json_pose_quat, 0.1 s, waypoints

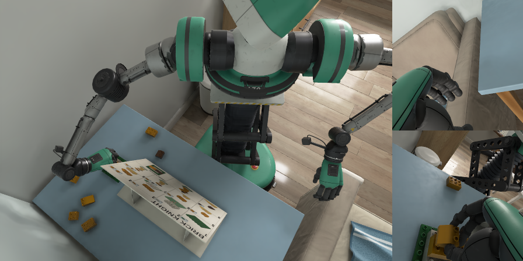R 283 -545 794, -11 7 -99, -71 70 13, 14, tips 18 31 123, 25 71 126, 5 49 119, -10 43 56, -22 42 51. L 352 269 814, 17 -3 -99, -98 9 -17, 46, tips 15 -17 124, 21 -77 125, 4 -78 125, -12 -78 122, -27 -80 109. Base. Camera 630 -123 1782, -46 -7 -89, -7 100 -4
{"right": {"position": [0.283, -0.545, 0.794], "rotation": [0.038, 0.385, -0.921, -0.053], "gripper": 0.014, "thumb": [0.018, 0.031, 0.123], "index": [0.025, 0.071, 0.126], "middle": [0.005, 0.049, 0.119], "ring": [-0.010, 0.043, 0.056], "little": [-0.022, 0.042, 0.051]}, "left": {"position": [0.352, 0.269, 0.814], "rotation": [0.051, -0.673, 0.735, -0.067], "gripper": 0.046, "thumb": [0.015, -0.017, 0.124], "index": [0.021, -0.077, 0.125], "middle": [0.004, -0.078, 0.125], "ring": [-0.012, -0.078, 0.122], "little": [-0.027, -0.080, 0.109]}, "base": [0.000, 0.000, 0.000]}

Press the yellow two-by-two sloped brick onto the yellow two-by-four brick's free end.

{"right": {"position": [0.291, -0.546, 0.792], "rotation": [0.050, 0.392, -0.917, -0.051], "gripper": 0.000, "thumb": [0.019, 0.057, 0.113], "index": [0.022, 0.050, 0.120], "middle": [0.005, 0.049, 0.120], "little": [-0.021, 0.042, 0.051]}, "left": {"rotation": [0.050, -0.674, 0.735, -0.065], "thumb": [0.015, -0.016, 0.124], "index": [0.021, -0.078, 0.125], "little": [-0.027, -0.081, 0.109]}}
